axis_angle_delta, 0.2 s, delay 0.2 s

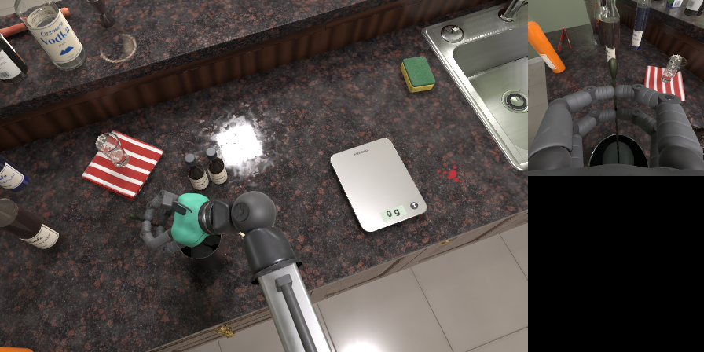R 1027 210 193, 38 77 -51, 90 -44 0, 0, tips 18 -8 130, 18 6 131, -18 6 130, -18 -8 131. Camera 709 58 952, 40 -11 -91, -33 -94 -4

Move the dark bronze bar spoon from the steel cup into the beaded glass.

position: -1.3 -2.7 5.6; rotation: 0.89 -0.45 0.00 14.1; thumb: 0.0 0.4 -0.3; index: 0.0 -0.7 -0.4; middle: 0.0 -0.7 -0.4; ring: 0.0 0.8 -0.4
